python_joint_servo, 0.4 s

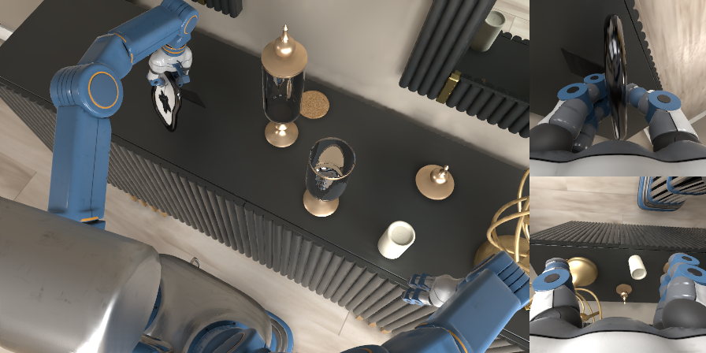R joints 23 1 -12 111 -19 58 -117, 308 -445 1164, 0 0 -100, 0 100 0, 115, tips 0 -72 116, 15 70 117, -15 70 117. L joints 16 54 9 59 -42 80 -25, 554 364 1044, -23 22 -95, -83 46 30, 7, tips 0 17 114, 15 -13 118, -15 -13 118. Torso joints 279. Camera 40 -218 2052, 35 20 -91, 47 -88 -1
right.servo_j([0.404, 0.015, -0.213, 1.936, -0.333, 1.010, -2.034])
right.gripper.move(0.115)
right.move_thumb(0.000, -0.072, 0.116)
right.move_index(0.015, 0.070, 0.117)
right.move_middle(-0.015, 0.070, 0.117)
left.servo_j([0.285, 0.935, 0.165, 1.038, -0.739, 1.401, -0.440])
left.gripper.move(0.007)
left.move_thumb(0.000, 0.017, 0.114)
left.move_index(0.015, -0.013, 0.118)
left.move_middle(-0.015, -0.013, 0.118)
torso.move(0.279)

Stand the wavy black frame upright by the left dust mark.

right.servo_j([0.405, 0.015, -0.214, 1.936, -0.332, 1.009, -2.036])
left.servo_j([0.371, 0.980, 0.123, 0.850, -0.668, 1.504, -0.403])
left.gripper.move(0.000)
left.move_thumb(0.000, -0.001, 0.101)
left.move_index(0.015, 0.007, 0.102)
left.move_middle(-0.015, 0.007, 0.103)
